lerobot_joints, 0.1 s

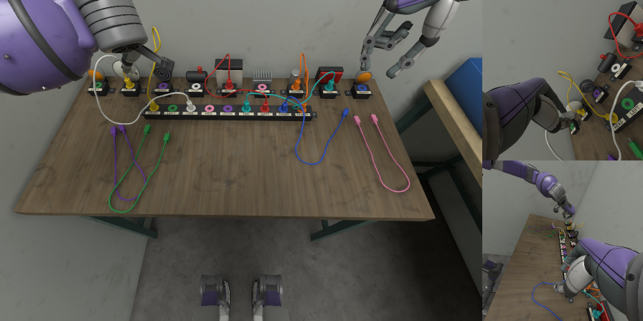R joints 109 68 -68 100 120 -81 -27, 448 -230 267, -23 10 -97, 41 91 -1, 14, tips 15 26 124, 15 67 125, 6 43 74, -10 41 66. L joints 107 50 -86 111 29 -92 49, 576 267 179, 11 56 -82, -99 3 -11, 3, tips 16 -33 124, 16 -57 126, 7 -45 63, -10 -44 55. Torso joints 421. Base. Head 0 62. Camera 154 0 484, 47 0 -88, 0 -100 0
{"right_j1.pos": 109.1, "right_j2.pos": 67.6, "right_j3.pos": -67.5, "right_j4.pos": 100.0, "right_j5.pos": 119.9, "right_j6.pos": -80.7, "right_j7.pos": -27.2, "right_grip.pos": 15, "right_thumb_x.pos": 15.5, "right_thumb_y.pos": 26.3, "right_thumb_z.pos": 124.4, "right_index_x.pos": 15.2, "right_index_y.pos": 67.4, "right_index_z.pos": 125.4, "right_middle_x.pos": 6.4, "right_middle_y.pos": 43.4, "right_middle_z.pos": 74.0, "right_ring_x.pos": -10.0, "right_ring_y.pos": 40.6, "right_ring_z.pos": 66.2, "left_j1.pos": 106.7, "left_j2.pos": 49.9, "left_j3.pos": -86.4, "left_j4.pos": 111.4, "left_j5.pos": 28.6, "left_j6.pos": -91.9, "left_j7.pos": 49.5, "left_grip.pos": 3, "left_thumb_x.pos": 15.9, "left_thumb_y.pos": -32.8, "left_thumb_z.pos": 124.3, "left_index_x.pos": 15.9, "left_index_y.pos": -57.3, "left_index_z.pos": 125.5, "left_middle_x.pos": 6.7, "left_middle_y.pos": -44.8, "left_middle_z.pos": 63.0, "left_ring_x.pos": -10.2, "left_ring_y.pos": -43.6, "left_ring_z.pos": 55.4, "t1.pos": 421.5, "forward.pos": 0.0, "left.pos": 0.0, "turn_left.pos": 0.0, "pan.pos": 0.1, "tilt.pos": 61.9}

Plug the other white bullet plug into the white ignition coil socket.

{"right_j1.pos": 109.4, "right_j2.pos": 67.6, "right_j3.pos": -67.4, "right_j4.pos": 100.0, "right_j5.pos": 119.9, "right_j6.pos": -80.9, "right_j7.pos": -27.1, "right_grip.pos": 14, "right_thumb_x.pos": 15.4, "right_thumb_y.pos": 26.4, "right_thumb_z.pos": 124.4, "right_index_x.pos": 15.2, "right_index_y.pos": 67.7, "right_index_z.pos": 124.9, "right_middle_x.pos": 6.3, "right_middle_y.pos": 43.4, "right_middle_z.pos": 74.1, "right_ring_x.pos": -10.0, "right_ring_y.pos": 41.0, "right_ring_z.pos": 65.8, "left_j1.pos": 108.5, "left_j2.pos": 48.2, "left_j3.pos": -90.5, "left_j4.pos": 111.5, "left_j5.pos": 26.4, "left_j6.pos": -87.6, "left_j7.pos": 44.8, "left_grip.pos": 0, "left_thumb_x.pos": 16.7, "left_thumb_y.pos": -41.6, "left_thumb_z.pos": 122.0, "left_index_x.pos": 17.1, "left_index_y.pos": -48.4, "left_index_z.pos": 122.6, "left_middle_x.pos": 6.7, "left_middle_y.pos": -44.6, "left_middle_z.pos": 63.1, "left_ring_x.pos": -10.2, "left_ring_y.pos": -43.0, "left_ring_z.pos": 55.8, "t1.pos": 420.0, "forward.pos": -0.1, "left.pos": 0.0, "turn_left.pos": 0.0, "pan.pos": 0.1, "tilt.pos": 61.9}
